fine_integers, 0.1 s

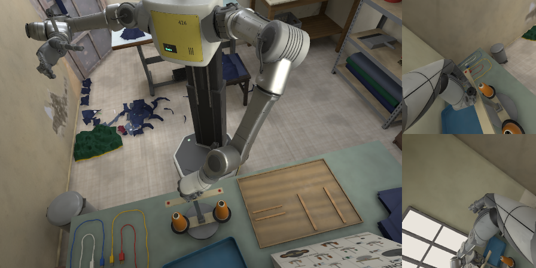R 534 -185 699, 23 97 8, 97 -22 -5, 104, tips 9 -10 133, 25 112 135, 7 113 135, -11 113 131. L 675 271 308, 1 1 -100, -55 83 0, 12, tips 15 -31 134, 17 -68 135, 7 -49 68, -12 -46 60. Base. Camera 966 495 1104, -54 -29 -79, -37 92 -9
53369,-18471,69889,-13312,-9977,-13781,10370,876,-995,13308,2489,11223,13492,653,11267,13535,-1139,11306,13135,67531,27097,30839,-8993,29965,37,1159,1532,-3072,13388,1714,-6842,13509,740,-4860,6802,-1160,-4637,5995,0,0,0

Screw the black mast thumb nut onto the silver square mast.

53290,-18307,69969,-13310,-10010,-13787,10370,877,-993,13309,2491,11221,13493,655,11266,13535,-1140,11305,13136,67309,27197,30739,-4347,31114,57,0,1734,-4585,12984,1934,-5277,13011,738,-4868,6806,-1162,-4639,5989,10,2,-7
